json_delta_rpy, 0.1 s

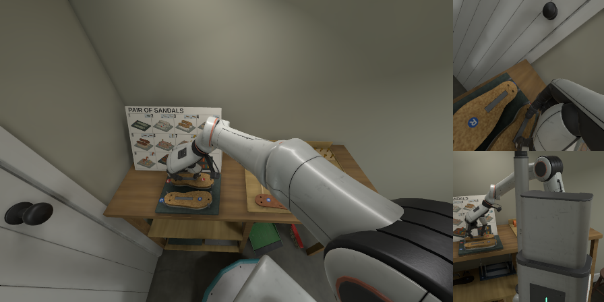R 155 587 861, 14 17 -98, -77 64 0, 27, tips 21 33 176, 22 98 178, 9 63 93, -14 60 82, -31 59 74. Base. Head 43 46. Camera -1 213 1403, 51 47 -72, 68 -73 0

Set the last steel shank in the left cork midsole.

{"arm": {"grip": 0.25, "thumb": {"thumb_x": 0.1, "thumb_y": -2.2, "thumb_z": -0.2}, "index": {"index_x": -0.4, "index_y": 2.6, "index_z": -0.2}, "middle": {"middle_x": 0.0, "middle_y": -0.5, "middle_z": 4.3}, "ring": {"ring_x": -0.1, "ring_y": 0.6, "ring_z": -1.4}}}
